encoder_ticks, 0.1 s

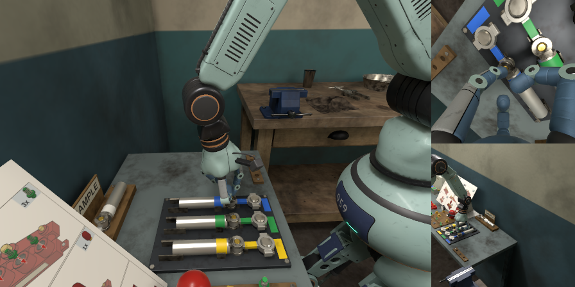R joints -1 28 114 -8 44 -14, 370 -16 60, -24 -10 -96, 90 36 -26, 10, tips 0 -1 147, 16 9 109, -16 10 109. Torso joints 278. Base. Camera 422 414 432, -3 -88 -48, -100 4 -1
2034,2370,3346,1955,2554,1890,10,0,-1,147,16,9,109,-16,10,109,278,0,0,2048

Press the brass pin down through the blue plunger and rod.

2060,2294,3442,2006,2419,1826,10,0,0,147,17,9,109,-17,9,109,278,0,0,2048
